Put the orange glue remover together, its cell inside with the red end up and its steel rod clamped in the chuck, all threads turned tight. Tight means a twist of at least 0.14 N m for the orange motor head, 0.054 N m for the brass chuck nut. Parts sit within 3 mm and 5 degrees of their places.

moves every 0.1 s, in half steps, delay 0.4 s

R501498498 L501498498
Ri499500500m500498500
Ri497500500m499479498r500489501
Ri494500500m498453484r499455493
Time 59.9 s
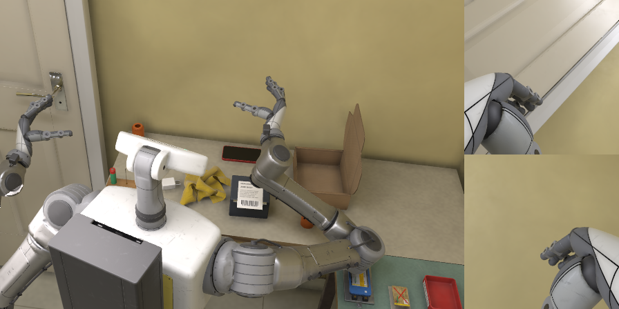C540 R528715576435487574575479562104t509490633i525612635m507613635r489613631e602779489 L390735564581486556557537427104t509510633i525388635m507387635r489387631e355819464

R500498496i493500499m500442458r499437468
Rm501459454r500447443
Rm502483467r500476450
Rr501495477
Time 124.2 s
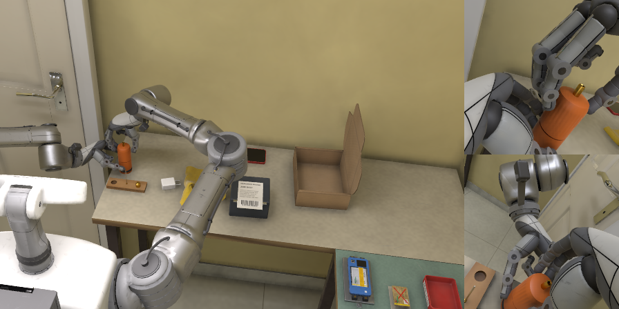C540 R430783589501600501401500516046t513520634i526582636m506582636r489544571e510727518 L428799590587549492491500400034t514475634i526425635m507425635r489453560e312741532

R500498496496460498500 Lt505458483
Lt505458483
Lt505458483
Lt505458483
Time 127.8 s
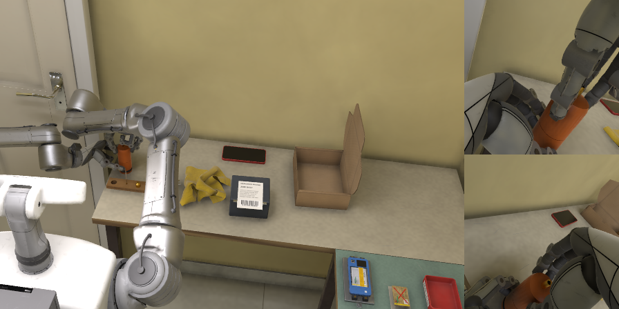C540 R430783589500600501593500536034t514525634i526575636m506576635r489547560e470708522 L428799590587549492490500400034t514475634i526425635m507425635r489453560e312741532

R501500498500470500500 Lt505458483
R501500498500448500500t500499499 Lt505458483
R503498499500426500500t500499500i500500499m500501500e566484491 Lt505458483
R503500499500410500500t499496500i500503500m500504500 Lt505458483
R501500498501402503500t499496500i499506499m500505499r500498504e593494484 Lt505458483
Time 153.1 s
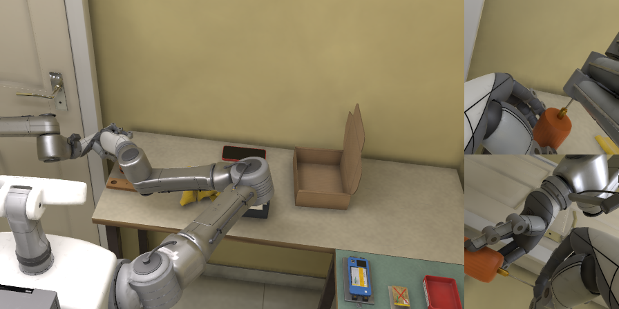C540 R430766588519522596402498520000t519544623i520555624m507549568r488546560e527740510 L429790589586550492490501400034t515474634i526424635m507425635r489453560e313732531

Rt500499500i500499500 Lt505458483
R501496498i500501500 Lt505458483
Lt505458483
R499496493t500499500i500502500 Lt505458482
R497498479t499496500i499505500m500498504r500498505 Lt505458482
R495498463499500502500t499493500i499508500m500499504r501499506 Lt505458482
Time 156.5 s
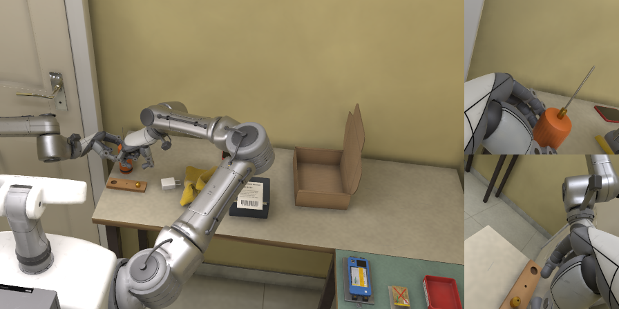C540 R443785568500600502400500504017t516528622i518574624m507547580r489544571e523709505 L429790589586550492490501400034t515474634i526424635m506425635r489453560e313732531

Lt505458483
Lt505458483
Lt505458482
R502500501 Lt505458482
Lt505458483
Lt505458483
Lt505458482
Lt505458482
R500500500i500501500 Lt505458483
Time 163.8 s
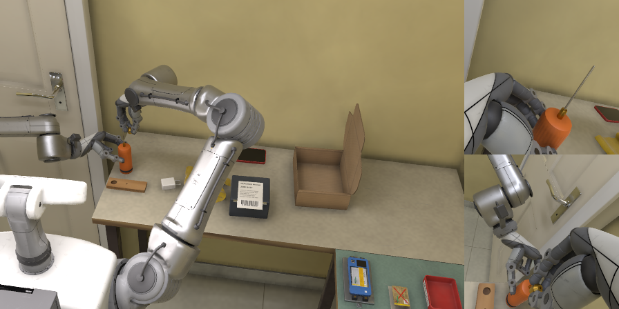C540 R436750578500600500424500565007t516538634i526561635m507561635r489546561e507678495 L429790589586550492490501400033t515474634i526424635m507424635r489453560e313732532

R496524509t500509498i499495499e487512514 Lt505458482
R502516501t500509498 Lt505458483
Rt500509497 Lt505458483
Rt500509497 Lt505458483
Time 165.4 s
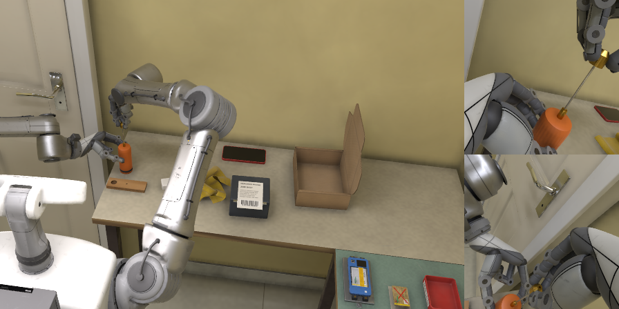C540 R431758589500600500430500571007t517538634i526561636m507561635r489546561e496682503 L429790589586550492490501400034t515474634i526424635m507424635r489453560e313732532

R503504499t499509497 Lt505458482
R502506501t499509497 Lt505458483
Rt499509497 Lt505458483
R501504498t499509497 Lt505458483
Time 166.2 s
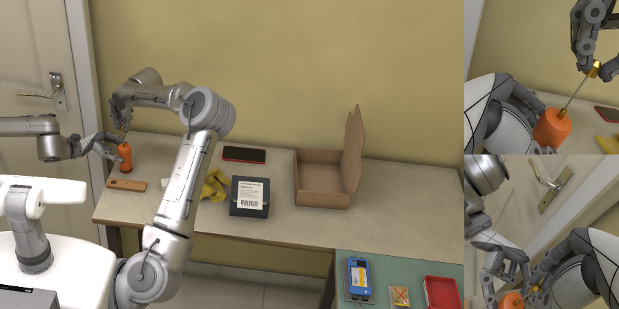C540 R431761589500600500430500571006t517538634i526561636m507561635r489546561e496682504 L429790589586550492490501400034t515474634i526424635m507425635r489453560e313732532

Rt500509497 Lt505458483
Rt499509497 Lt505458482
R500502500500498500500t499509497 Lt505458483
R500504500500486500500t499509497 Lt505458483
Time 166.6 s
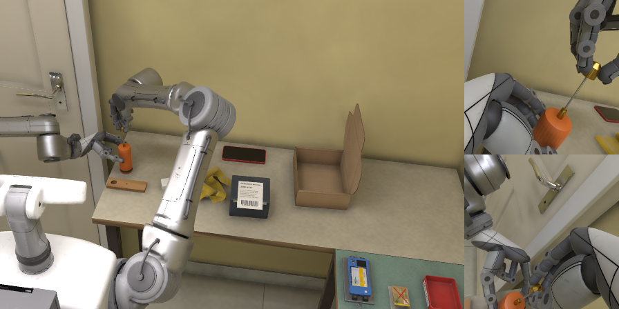C540 R431761589500600500430500571006t517538634i526561636m507560635r489546561e496682504 L429790589586550492490501400034t515474634i526424635m507425635r489453560e313732532

R502508501500472500500t499509497 Lt505458483
R504510500499466502500t499509497 Lt505458483
R504510500499464502500t499509498e527560528 Lt505458482
R501510498499464502500t499509498 Lt505458482
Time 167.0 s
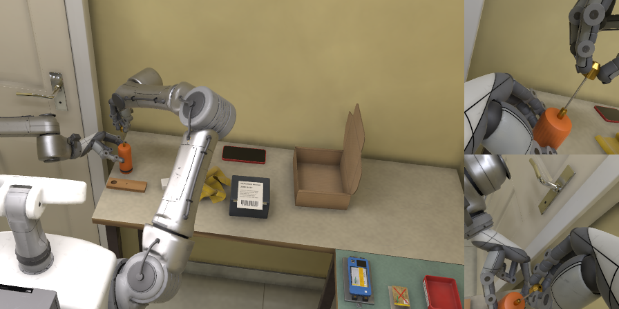C540 R430762589500600500429500570006t517538634i526561636m507560635r489546561e496683504 L429790589586550492490501400034t515474634i526424635m507424635r489453560e313732532

R499510497499464502500t499509497 Lt505458483
R501510498500464500500t500509497 Lt505458483
R500510500500464500500t500509497 Lt505458483
R500510500500464500500t499509497 Lt505458482
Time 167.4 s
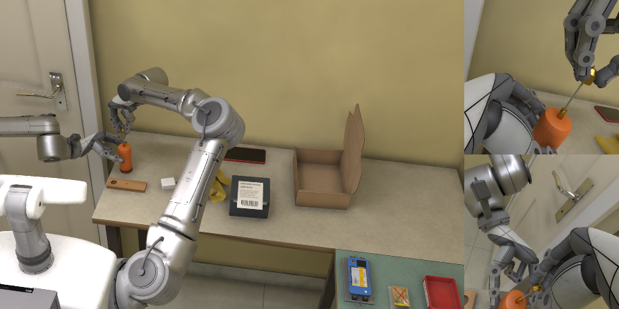C540 R431764589500600500412500548007t516538634i526561636m507560635r489546561e504696510 L429790589586550492490501400034t515474634i526424635m507425635r489453560e313732531

R500510500499464502500t499509497 Lt505458483
R500510500500464500500t499509497e474540523 Lt505458483
R502512501500464500500t499508497e468534522 Lt505458483
R501510498500464500500t499508497 Lt505458482
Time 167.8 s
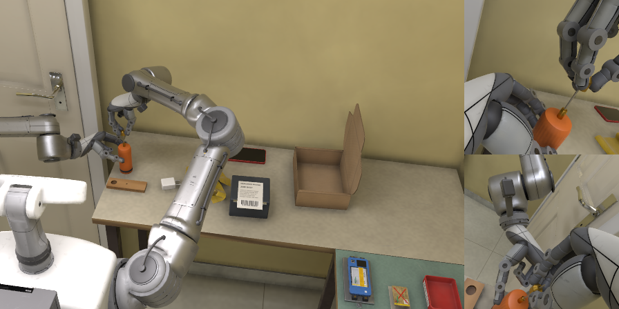C540 R430766589500600500403500526006t517538634i526561636m507561635r489546561e505704513 L429790589586550492490501400034t515474634i526424635m507425635r489453560e313732531

R501510498500464500500t499509498 Lt505458483
R501510498498464499500t500509498 Lt505458482
R500510500498464499500t500509498 Lt505458483
R500510500500464500500t500509497 Lt505458483
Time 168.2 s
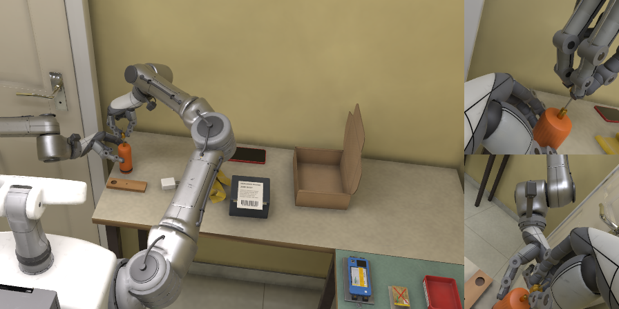C540 R430768589499600500400499497007t517538634i526561636m507560635r489546561e500713519 L429790589586550492490501400034t515474634i526424635m507425635r489453560e313732531

R501510498500464500500t500509497 Lt505458483
R501510498501464498500t500509497 Lt505458482
R500510500501466498500t500508497 Lt505458482
R500510500501466498500t500508497 Lt505458483
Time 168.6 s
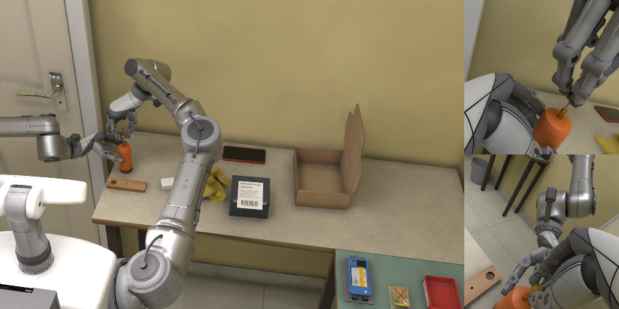C540 R430770589499600500404499470007t516538634i526561636m507560635r489546561e491720523 L429790589586550492490501400034t515474634i526424635m507425635r489453560e313732531

R501510498498470499500t500509498 Lt505458483
R502510496498482499500t500509498 Lt505458483
R502510496t500509498e471506500 Lt505458483
R503510497t500509497e489502499 Lt505458482
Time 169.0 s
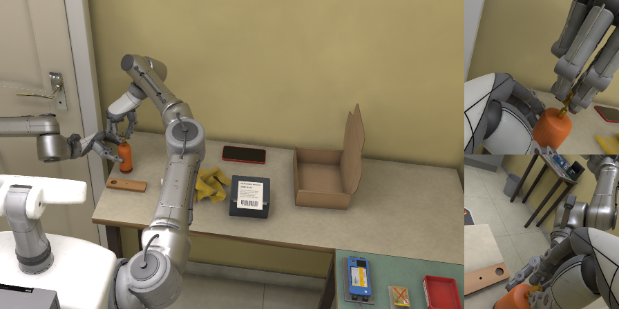C540 R430772590499600500414500450007t517538634i526561636m507560635r489546561e483723525 L429790589586550492490501400034t515474634i526424635m507425635r489453560e313732531

R502508496t500509497e492502498 Lt505458482
R502510496t500508497 Lt505458483
Rt500508497 Lt505458483
Rt500509498 Lt505458483
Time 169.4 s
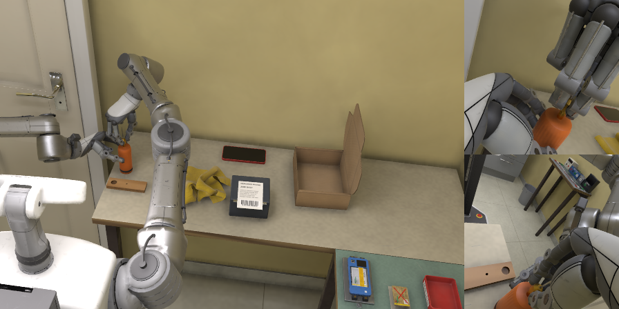C540 R430774590499600500420499440006t517538634i526561636m507560635r489546561e473725526 L429790589586550492490501400033t515474634i526424635m507424635r489453560e313732531

Rt500509498m500498499 Lt505458482
Rt500509498 Lt505458482
Rt500509497 Lt505458483
Rt500509497 Lt505458483
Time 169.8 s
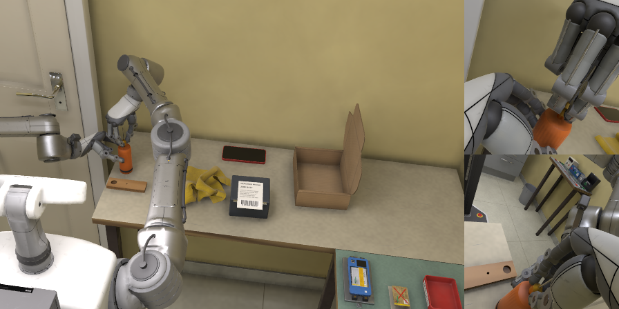C540 R430775590500600499420499440006t516538634i526561636m507560634r489546561e474725526 L429790589586550492490501400034t515474634i526424635m507424635r489453560e313732531

Rt500509497e500516500 Lt505458483
Rt500509497e503526503 Lt505458482
R502502496t500509497e502528505 Lt505458483
Rt500509498e501526503 Lt505458482
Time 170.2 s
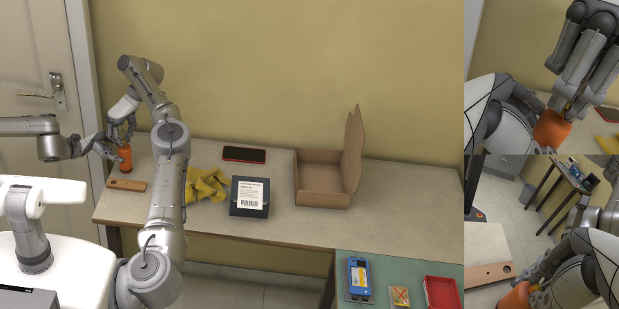C540 R430775590500600499420499440006t516538634i526561636m507560634r489546561e474725526 L429790589586550492490501400034t515474634i526424635m507425635r489453560e313732531

R501502498502512501500t500509498 Lt505458483
R501502498500528500500t500509497 Lt505458483
R503502497500556500500t500509497e597524490 Lt505458483
R503500499500582500500t500509497 Lt505458482
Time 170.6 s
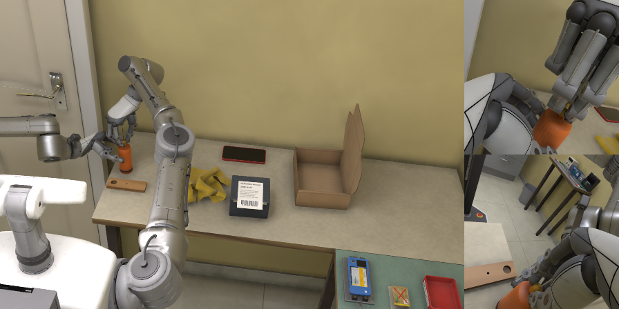C540 R430775590500600499420500440006t517538634i526561636m507560634r489546561e475729527 L429790589586550492490501400034t515474634i526424635m507425635r489453560e313732531

R503500497502596501500t500509497 Lt505458483
R501500498501600503500t500509497 Lt505458482
R501500498501600503500t500509497e586466462 Lt505458483
R501500498501602503500t500509497 Lt505458483
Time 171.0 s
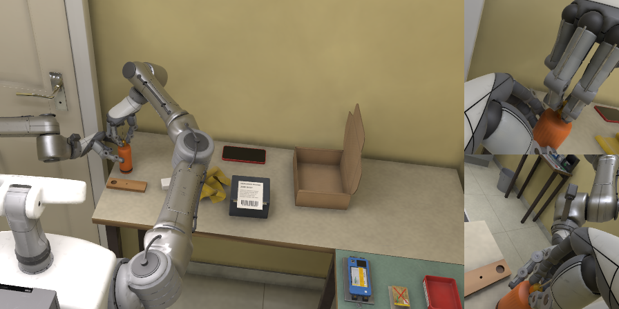C540 R430776590501600500404501474006t516538634i526561636m507560634r489546561e495733524 L429790589586550492490501400034t515474634i526424635m507425635r489453560e313732531

R499500497502600501500t500509498 Lt505458482
R499500497502600501500t500509498 Lt505458483
R499500497502600501500t500509498 Lt505458483
R498500499502600501500t500509497 Lt505458483
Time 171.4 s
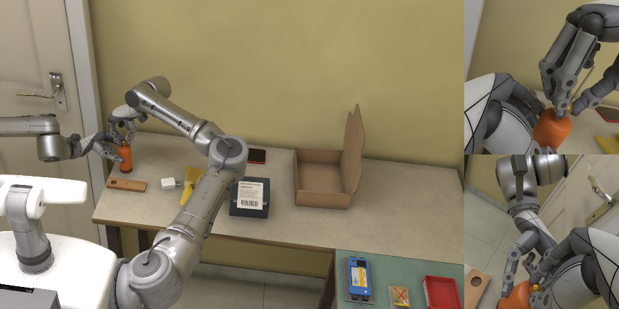C540 R430776590501600499407501536006t517538634i526561636m507560634r489546561e510730519 L429790589586550492490501400034t515474634i526424635m507424635r489453560e313732531

R498502499502602501500t500508498e456478515 Lt505458482
R498502499503602499500t500508498 Lt505458482
R498500499501602498500t500508498e422478526 Lt505458482
R499500502499600497500t500508497 Lt505458483
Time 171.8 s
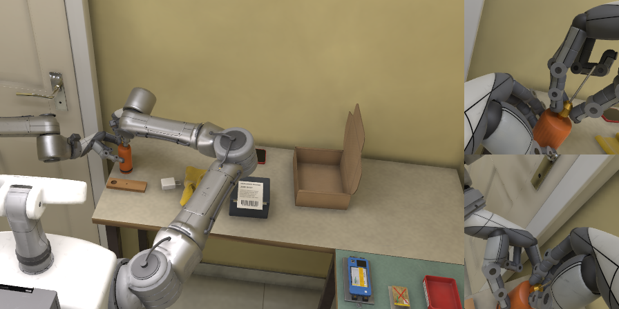C540 R430776589500600499462501592006t517538634i526561636m507561635r489546561e514719515 L429790589586550492490501400034t515474634i526424635m507425635r489453560e313732531

R500500500499600497500t500509497 Lt505458483
R500500500499602497500t500509497e394494524 Lt505458483
R500500500499602497500t500509497 Lt505458483
R500500500500600496500t500509497e383486510 Lt505458482
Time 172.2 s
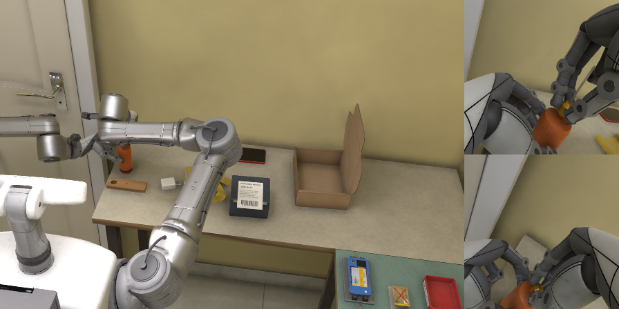C540 R430776589499600500533501594006t516538634i526561636m507561635r489546561e500715519 L429790589586550492490501400034t515474634i526424635m507424635r489453560e313732532

R501500498499572497500t500509497e407478501 Lt505458483
R501498498499534497500t500509498 Lt505458483
Rt500509498 Lt505458483
Rt500508498 Lt505458483
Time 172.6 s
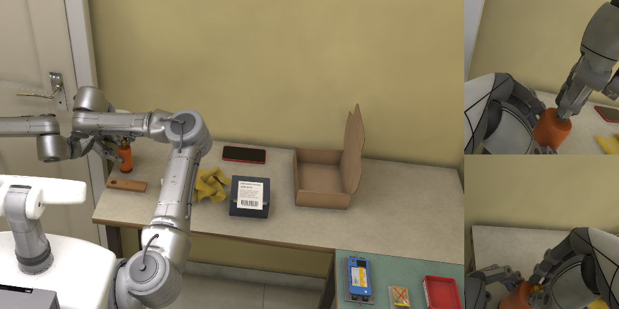C540 R430776589499600500587501549006t516538634i526561635m507560634r489546561e480713523 L429790589586550492490501400034t515474634i526424635m507425635r489453560e313732532

Rt500505499i499497499m500499500 Lt505458483
Rt500502500i500499500 Lt505458483
R503500499500498500500t500500499i500501500m500500499 Lt505458483
R501500498500486500500t500500499m500501500 Lt505458483
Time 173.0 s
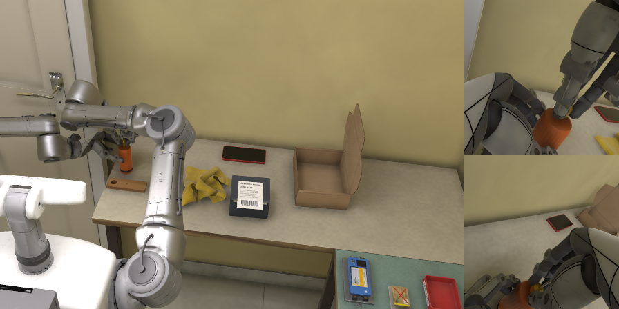C540 R430776589500600500594500535006t516538634i526561636m507561635r489546561e474711523 L429790589586550492490501400034t515474634i526424635m507425635r489453560e313732532

R502500501500470500500t500499500m500501500 Lt505458483
R502500501500446500500t500499500i500501500m500501500 Lt505458483
R503500499499420502500t500498500i500502500m500502500e576490489 Lt505458483
R503500499499404502500t499495500i500506500m500506500r500499502 Lt505458483
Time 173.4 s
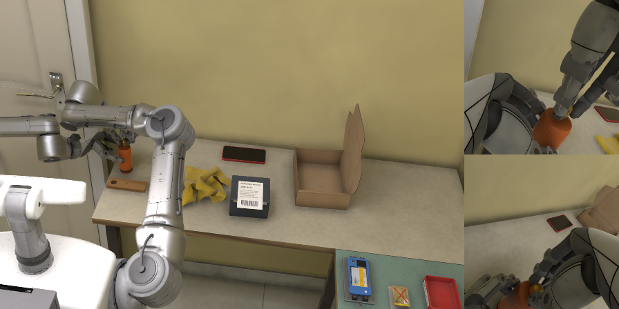C540 R430776589500600500592500539009t516537634i527562636m507561635r489546561e475710522 L429790589586550492490501400034t515474634i526424635m507425635r489453560e313732532

R503500499501400503500t499496500m500507500r500498505 Lt505458482
R503500499501400503500t500498500i499504500m500505500r500499506e595512480 Lt505458483
R503498499501400503500m500501500r500499506 Lt505458483
R503500499499400502500r500499505 Lt505458483
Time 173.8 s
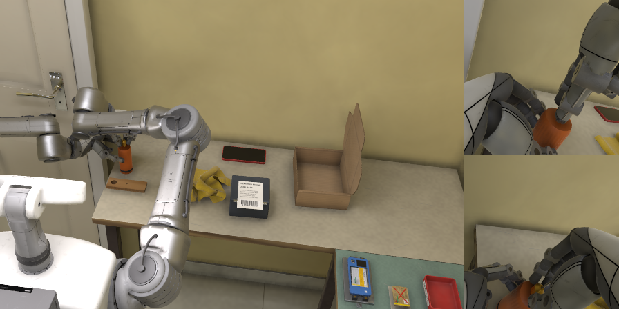C540 R430776589500600499567500574012t516535634i526564636m507563635r489546561e484709521 L429790589586550492490501400034t515474634i526424635m507425635r489453560e313732532

R503502499499400502500r500499504e565520479 Lt505458483
R504500502501402503500 Lt505458483
R504498502501404503500 Lt505458482
R504500502499406502500r500500501 Lt505458483
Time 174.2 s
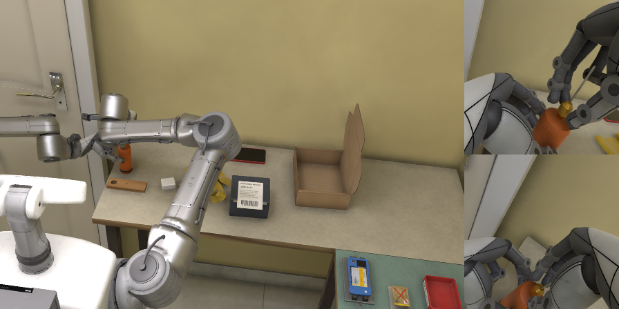C540 R430776589501600499492501600020t516532634i526569636m507569635r489544569e507711516 L429790589586550492490501400034t515474634i526424635m507424635r489453560e313732531

R501498503498408504500 Lt505458483
R499500502498406504500 Lt505458483
R500500500499402502500 Lt505458483
R501500498497400501500 Lt505458483
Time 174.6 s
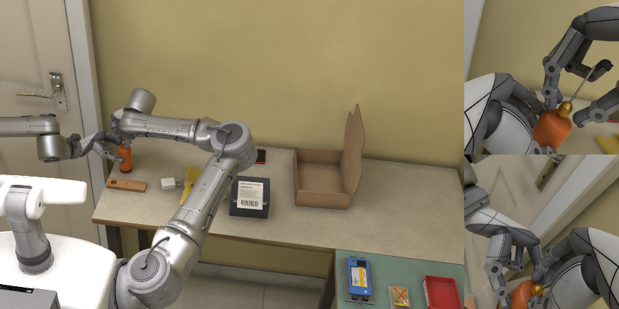C540 R430776589501600500436501577020t516532634i525569636m507569635r489544571e514714513 L429790589586550492490501400034t515474634i526424635m507425635r489453560e313732531

R499500497497400501500 Lt505458482
R497500497497400501500e374526543 Lt505458482
R498500499498398499500 Lt505458483
R497500497498416499500 Lt505458483
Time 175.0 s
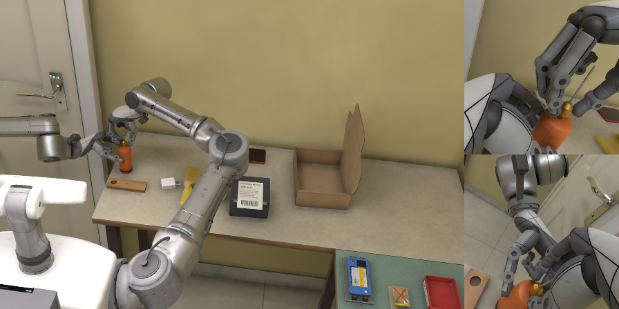C540 R431776590501600501402500519020t516532634i525569636m507569635r489544571e511725517 L429790589586550492490501400034t515474634i526424635m507425635r489453560e313732531

R497502492496456498500 Lt505458483
R502502492496486498500 Lt505458482
Lt505458482
R502500496 Lt505458483
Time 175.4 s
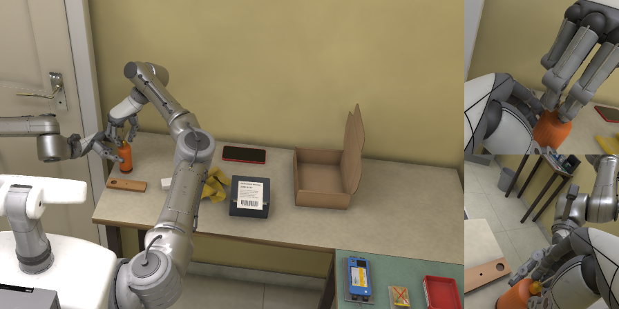C540 R430776590499600501416500445020t516532634i525569636m507569635r489544571e481731527 L429790589586550492490501400033t515474634i526424635m507425635r489453560e313732531

Lt505458483
Lt505458483
Lt505458483
Lt505458482
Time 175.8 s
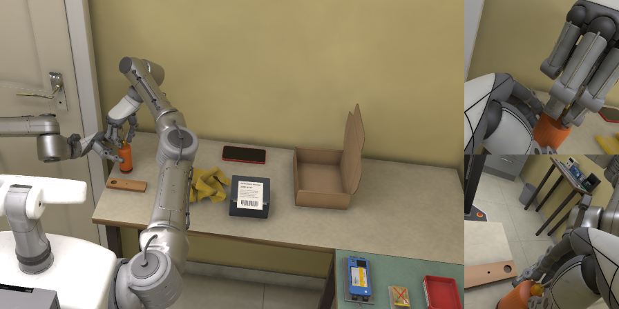C540 R430776590499600500420499440020t516532634i525569636m507569635r489544571e477731527 L429790589586550492490501400033t515474634i526424635m507425635r489453560e313732531

R503500495 Lt505458483
Lt505458483
R504500495 Lt505458483
Lt505458482
Lt505458483
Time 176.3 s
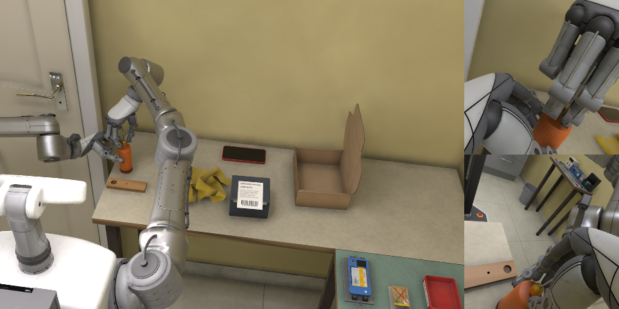C540 R430776589500600500420500440020t516532634i525569636m507569635r489544571e477731527 L429790589586550492490501400033t515474634i526424635m507425635r489453560e313732531

Rt500501500i500497499 Lt505458483
Rt501504500i500494499m500496500 Lt505458483
Ri500495500 Lt505458482
Rt501504500i500496500m500496500 Lt505458483
Rt501504500i500496500m500496500 Lt505458483
